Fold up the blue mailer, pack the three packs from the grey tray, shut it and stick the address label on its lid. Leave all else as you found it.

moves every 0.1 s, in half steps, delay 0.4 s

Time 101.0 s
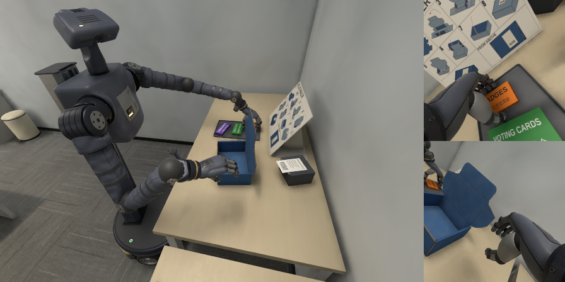C538 R500634369544588518581453536042t514518624i521575625m504575625r487575622l473577609e404657360 L547676504500600499403500524066t515493624i521412625m504413625r488412622l473411609e449613536

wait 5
L497498501
hold
L500500500
hold
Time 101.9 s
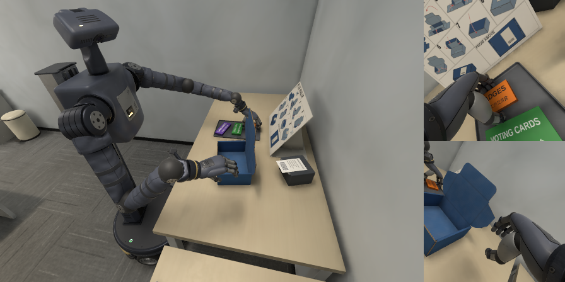C538 R499634369544588518581453536042t514518624i521575625m504575625r487575622l473577609e404657360 L547677504500600499403500524066t515494624i521412625m504413625r488412622l473411609e449614536

Lt500493500i500505500m500505500r500505500l500504500
hold
Li500505500m500505500r500505500l500504500
Lt500495500i500505500m500505500r500505500l499504500
Lt500500501i500505500m500500501r500505500l499504500
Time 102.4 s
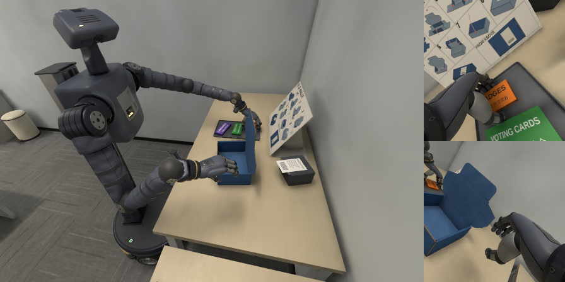C538 R499634369544588518581453536042t514518624i521575625m504575625r487575622l473577609e404657360 L547677504500600499403500524066t515494624i521412625m504413625r488412622l473411609e449614536

Lt500497500i500501500l500504500
Lt500491500i500502500m500500499r500501500
Lt500486499i499503500m500503499
L500488500i499505500
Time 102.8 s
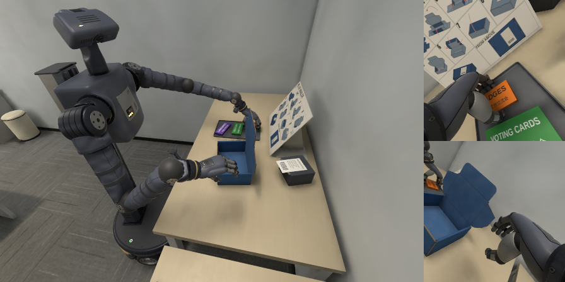C538 R499634369544588518581453536042t514518624i521575625m504575625r487575622l473577609e404657360 L547677504500600499403500524055t515488624i521418625m504418625r488418622l473416609e449614536

L500468500t500488499i500506500m500504500l500501500
L500452500i500507500
L498446499i500507499l500501500
L498458499
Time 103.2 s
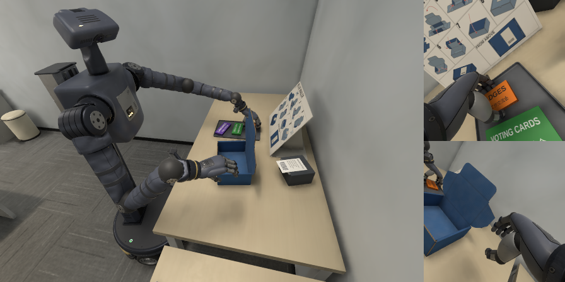C538 R499634369544588518581453536042t514518624i521575625m504575625r487575622l473577609e404657360 L547677504500600499403500524054t515487625i521418626m504418625r488419622l473420609e449613536

L500480500
hold
L500500500
hold
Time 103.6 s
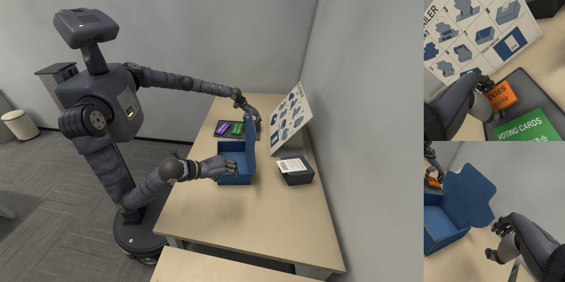C538 R499634369544588518581453536042t514518624i521575625m504575625r487575622l473577609e404657360 L547669504500600499403500524053t515487625i521418626m504418625r488418622l473421609e449610539

L477490488500498500500
L434474466500494500500
L403462453502490501500
L392454447500488500500e457488550
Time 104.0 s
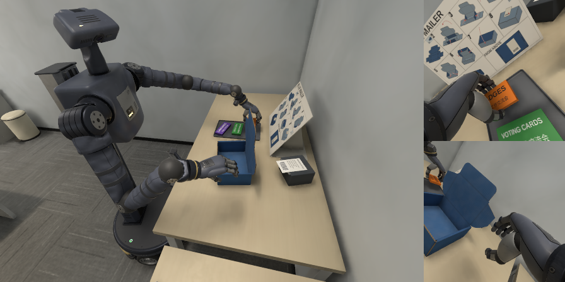C538 R500634369544588518581453536042t514518624i521575625m504575625r487575622l473577609e404657360 L547666505500600499403500524053t515487625i521419625m504418625r488418622l473421609e449609539

L394456439500488500500e468488536
L402462428499488502500
L425472410501490503500
L460484390501492503500
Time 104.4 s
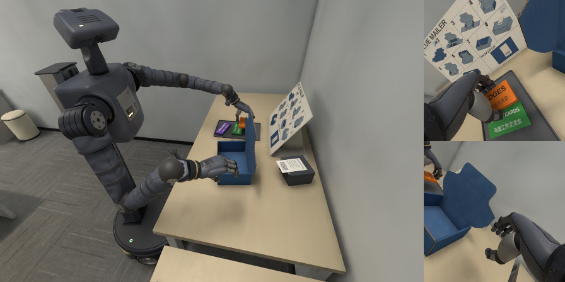C538 R499634369544588518581453536042t514518624i521575625m504575625r487575622l473577609e405657360 L532660497500600500402501519053t515487625i521419625m504418625r488418622l473421609e443609547

L485494376499494502500
L497500370499496502500e563524407
L499500369502496501500e563514398
L499498369500496500500e556512390
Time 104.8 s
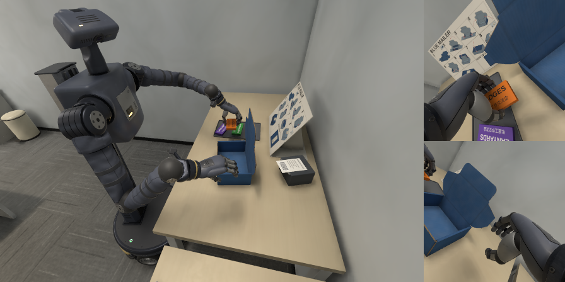C538 R499633369544588518581453536042t514518624i521575625m504575625r487575622l473577609e404657360 L513653480501600500401501511053t515487625i521419625m504418625r488418622l473421609e439609550

L498500371500494500500t499488499i500506500e545512386
L499502374500494500500e537506384
L498520394
L501554433
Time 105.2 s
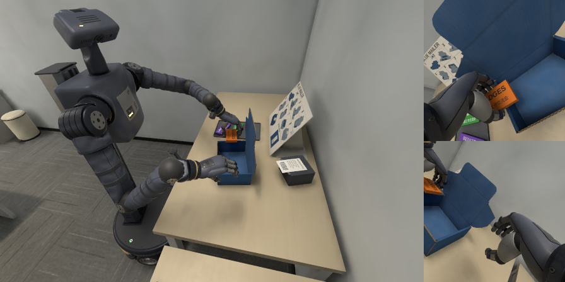C538 R500634369544588518581453536042t514518624i521575625m504575625r487575622l473577609e405657360 L512652451500600500400500507053t515487625i521419625m504418625r488418622l473421609e453614530

L499580470498498499500
L499590493
L499582502e484528496
L499560502
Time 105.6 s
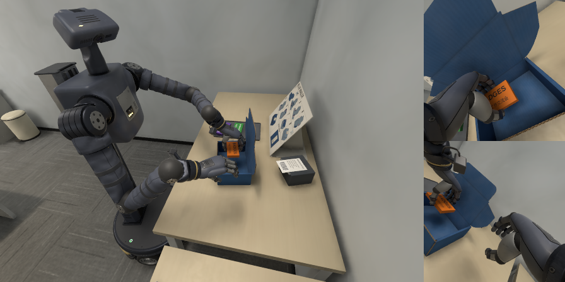C538 R499634369544588518581453536042t514518624i521575625m504575625r487575622l473577609e404657360 L511656426500600500400500504053t515487625i521419626m504418625r488418622l473421609e460616506

L500534500
L498516499
hold
hold
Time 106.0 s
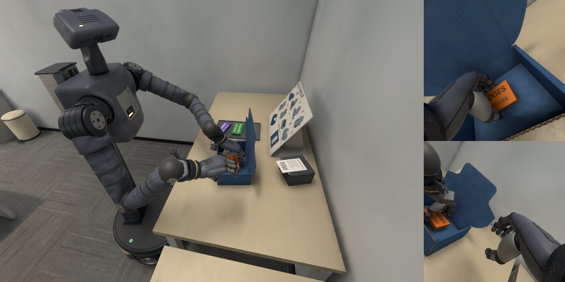C538 R499634369544588518581453536042t514518624i521575625m504575625r487575622l473577609e405657360 L511674424500600499400500503053t515487625i521419626m504418625r488418622l473421609e457623501

hold
Lt500493499i500503500m500502500r500501500
Lt500499500i500501500m500501500r500501500
Lt500501500i500499500m500499500r500499500l500498500
L500498500t500502500i500497500m500497500r500497500l500497500
Lt500503500i500496500m500496500r500495500l500496500
L500498500t500508500i500493500m500493500r500493500l500492500
Lt500507500i500495500m500495500
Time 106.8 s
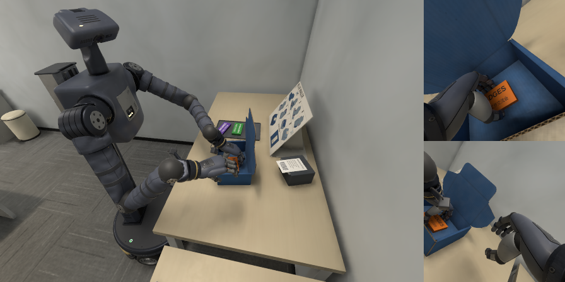C538 R499634369544588518581453536042t514518624i521575625m504575625r487575622l473577609e405657360 L511677424500600499400500503054t515487625i521418626m504418626r488418622l473421609e456625501

hold
Lt500501500l500497499
L500496500
L500486500
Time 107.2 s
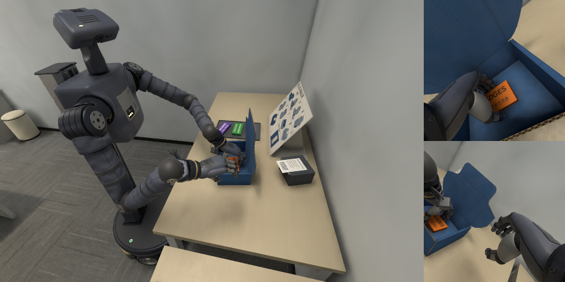C538 R499634369544588518581453536042t514518624i521575625m504575625r487575622l473577609e405657360 L511677424500600499400500503063t515492625i521413626m504414626r487413622l473415610e456625501

L499472502
L499448502
L500418500
L501408516e520460517
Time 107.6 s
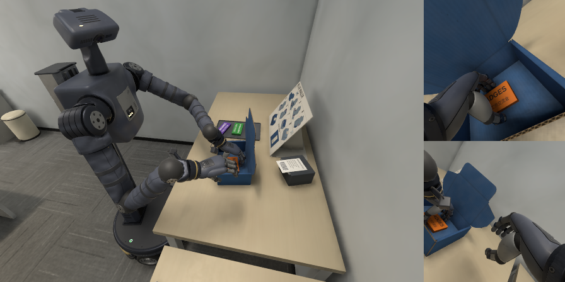C538 R499634369544588518581453536042t514518624i521575625m504575625r487575622l473577609e405657360 L511676424500600499400500503070t515496625i521411626m504411626r487410622l473410609e456625501

L500422549502502501500e513462549
L500448583502504501500
L501476608500506500500
L501496622500506500500
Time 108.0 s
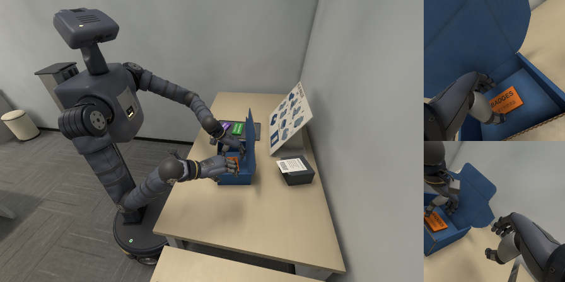C538 R499634369544588518581453536042t514518624i521575625m504575625r487575622l473577609e405657360 L511662424500600499400500503070t515496625i521411626m504411626r487410622l473409609e458621502

L499504625500506500500e454486611
L500502623e448478606
L500502623499504502500
L503504625499506502500
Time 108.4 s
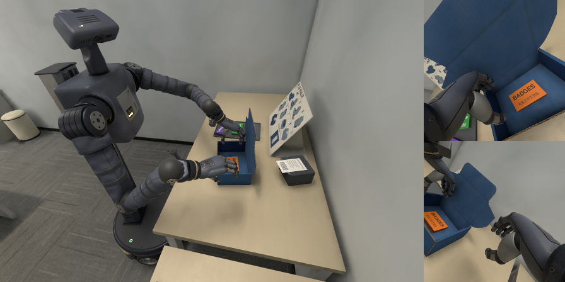C538 R499634369544588518581453536042t514518624i521575625m504575625r487575622l473577609e405657360 L512653444500600500400500506070t515496625i521411626m504411626r487410622l473409609e458616517

L511506624500508500500
L525512618500512500500
L547520609502516501500
L557538594500518500500
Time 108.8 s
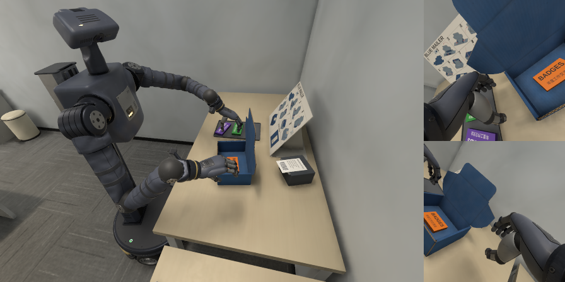C538 R499634369544588518581453536042t514518624i521575625m504575625r487575622l473577609e404657360 L512654472500600499400500510070t515496625i521411626m504411626r487410622l473409609e446612541

L553564572500516500500e496502503
L536566548501510498500
L517534520
L503508504
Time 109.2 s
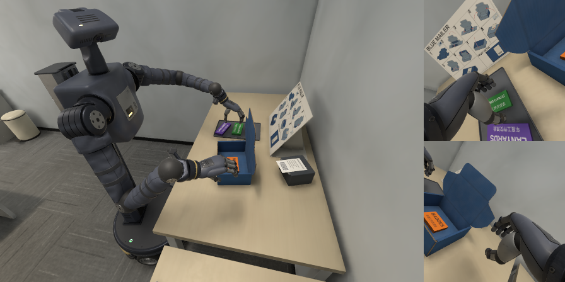C538 R499633369544588518581453536042t514518624i521575625m504575625r487575622l473577609e404657360 L520657497500600499402500520070t515496625i521411626m504411626r487410622l473409609e435607554

hold
hold
hold
L500522500
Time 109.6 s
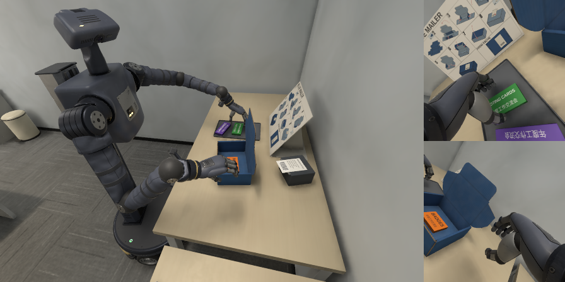C538 R500634369544588518581453536042t514518624i521575625m504575625r487575622l473577609e405657360 L526667505500600499403500526070t515496625i521411626m504411626r487410622l473409609e435608554

L501542498
L501544498
L501534498
L500522500
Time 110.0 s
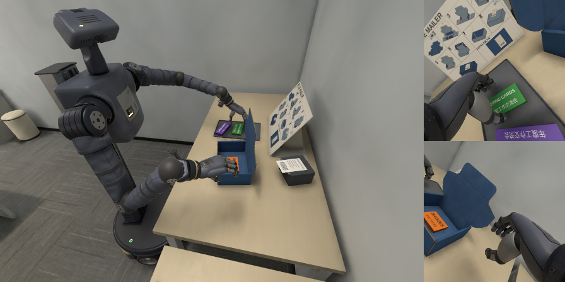C538 R499634369544588518581453536042t514518624i521575625m504575625r487575622l473577609e405657360 L526668505500600499403501526070t515496625i521411626m504411626r487410622l473409609e435608554

L500510500
L500504500
hold
hold
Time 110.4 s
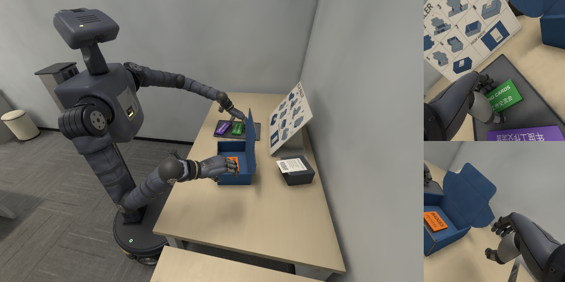C538 R500634369544588518581453536042t514518624i521575625m504575625r487575622l473577609e405657360 L526676505500600499403500526070t515496625i521411626m504411626r487410622l473409609e435612552

hold
Lt500497500i500504500m500505500r500504499l500505500
Ll500505500
Li500504500m500505500r500504500l499503500
Lt500497500i500504500m500505500r500505500l499499499
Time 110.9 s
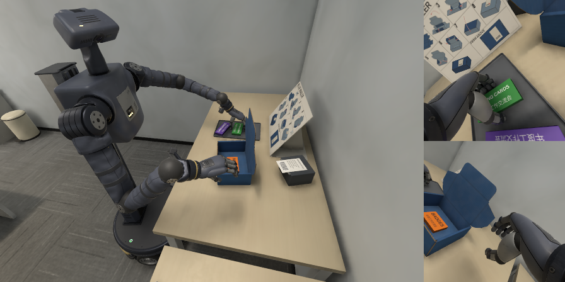C538 R499634369544588518581453536042t514518624i521575625m504575625r487575622l473577609e405657360 L526677505500600500403500526070t515496625i521411626m504411626r487410622l473409609e435613552

Li500504500m500505500r500505500l499497498
Lt500497500i500504500m500505500r500505500l499495498
Lt500497500i500505500m500505500r500505500l499492498
Lt500497500i500505500m500501500r500505500
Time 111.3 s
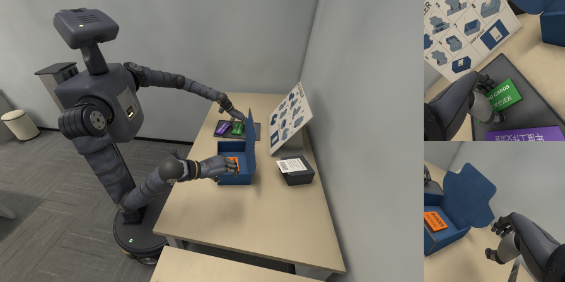C538 R499634369544588518581453536042t514518624i521575625m504575625r487575622l473577609e405657360 L526677505500600500403500526063t515493625i521415626m504416626r488415621l473417611e435613552

Lt500501500i500505500r500505500
Lt500498500i500501500m500502500r500500501
Lt500493499i500502499m500503499r500501500
Lt500487499i500503499m500504499
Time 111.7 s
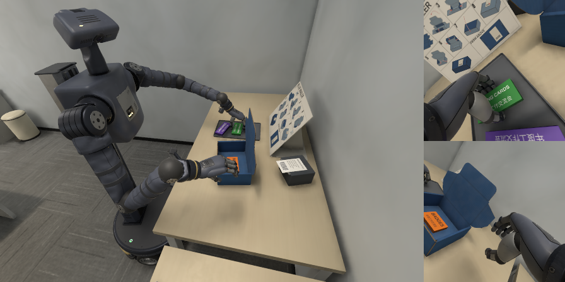C538 R499634369544588518581453536042t514518624i521575625m504575625r487575622l473577609e405657360 L526677505500600500403500526056t515491625i521420626m504421626r488421621l473413610e435613552

L500488500t500487499i500505499r500502499
L500468500t500487499i500507499m500505499
L500450500
L500446500
